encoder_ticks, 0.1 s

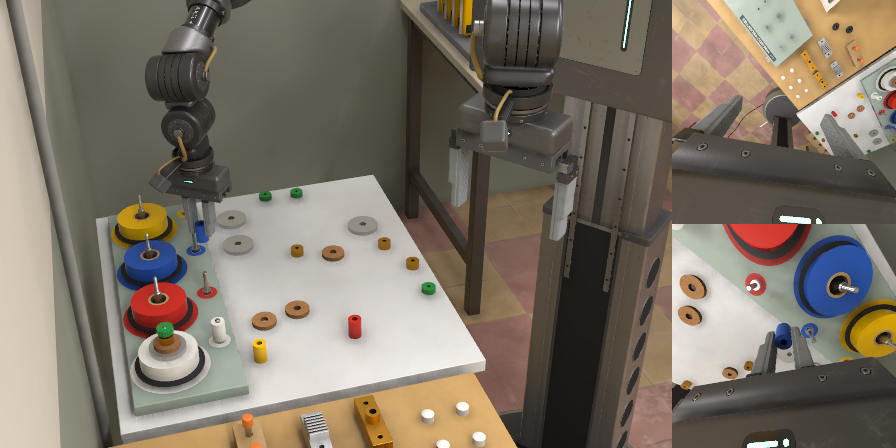R joints 73 66 -100 90 -64 -7 -83, 435 -521 109, -1 0 -100, 27 -96 0, 21. L joints 126 6 -126 73 -71 43 152, 603 142 468, 0 0 -100, 0 -100 0, 110. Torso joints 934. Base. Camera 1431 542 1041, -66 -51 -54, -60 80 -3
2875,2799,908,3073,1316,1969,1107,21,3480,2120,612,2876,1238,2538,3778,110,934,0,0,2048

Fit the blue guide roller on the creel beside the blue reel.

2862,2847,903,3050,1342,1988,1012,13,3479,2119,611,2874,1238,2539,3777,110,934,0,0,2048
